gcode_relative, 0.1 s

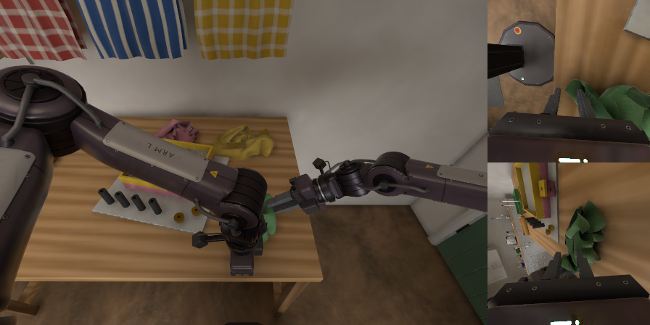R 443 -85 90, 1 82 -58, 0 -58 -82, 28. L 320 3 30, -1 1 -100, 100 0 -1, 31. Base. Head 0 47. Camera 135 -2 596, 68 0 -73, 0 -100 0

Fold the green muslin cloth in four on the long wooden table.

T2 G91 G1 X0.0 Y0.1 Z-4.1
